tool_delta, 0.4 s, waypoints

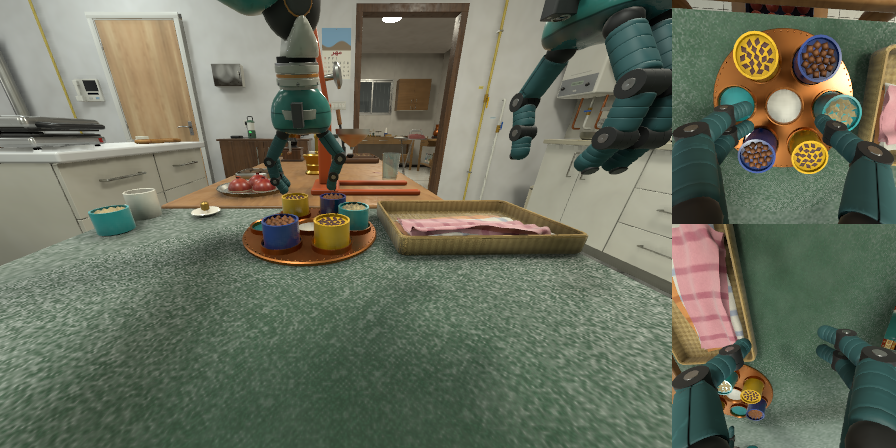R 217 15 234, 0 100 0, 1 0 -100, 71, tips 0 -45 145, 12 44 146, -12 44 147. L -51 84 406, 1 97 23, 100 -1 -1, 67, tips 0 43 146, 12 -42 147, -12 -41 147. Base. Head 0 22. Camera 183, 0 38 93, 100 0 0

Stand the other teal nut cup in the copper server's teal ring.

R500500500500500500501t500500500i500500500m500500500 L501339497500500500501t500500500i500500500m500500500 B500500500 E501499
